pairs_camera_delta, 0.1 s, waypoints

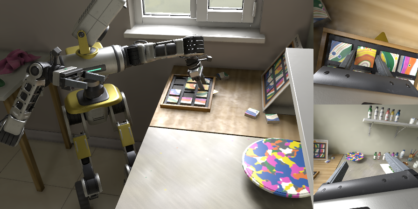R -215 -77 1109, 94 21 -27, -32 26 -91, 110. L 248 -98 1760, 43 79 43, -23 56 -80, 60. Base. Camera 946, -6 -83 -56

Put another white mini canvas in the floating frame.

L: position x=+0 y=-3 z=-2 rotation rx=+0.0 ry=-0.1 rz=-0.1 | base forward=+0 left=+0 turn_left=+0.0
